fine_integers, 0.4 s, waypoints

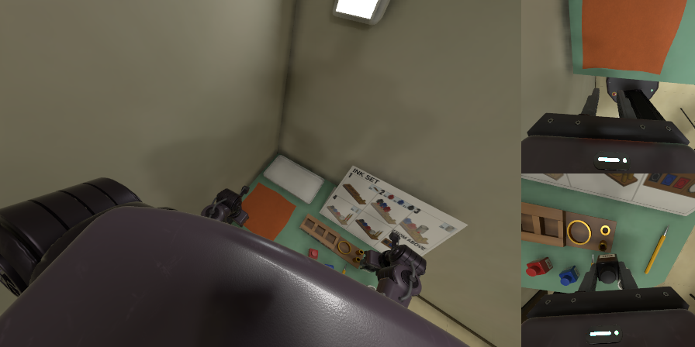R 337 -336 112, 0 -1 -100, 7 -100 1, 37. L 270 214 141, 0 0 -100, -20 -98 0, 32. Base. Camera 114 28 881, 47 22 -85, 42 -91 0
33656,-33604,11194,31313,1026,-15,3703,26965,21374,14101,31220,-3096,-30,3185,0,0,0

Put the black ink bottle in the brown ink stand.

36657,-25442,11202,30369,7863,-43,2502,26947,21379,14105,31230,-3096,-24,3185,-20,-2,-2
